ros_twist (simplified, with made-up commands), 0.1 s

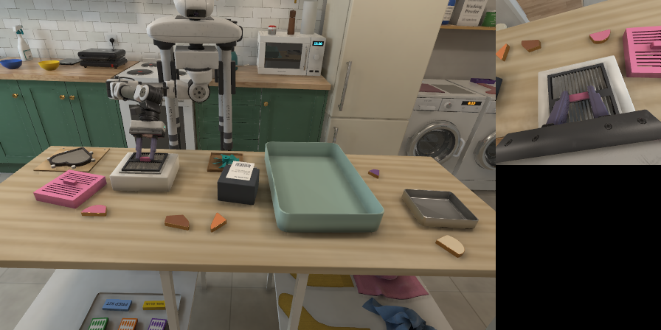R 739 -198 90, 65 -11 -76, -16 -99 1, 35. Base. Camera 1659 -14 567, -85 16 -50, 17 98 3

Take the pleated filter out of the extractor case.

twist: {linear: {x: 0.001, y: -0.003, z: 0.070}, angular: {x: 0.00, y: 0.00, z: 0.00}}
gripper: {position: 0.031}
cmd_vel: {linear: {x: 0.000, y: 0.000}, angular: {z: 0.00}}
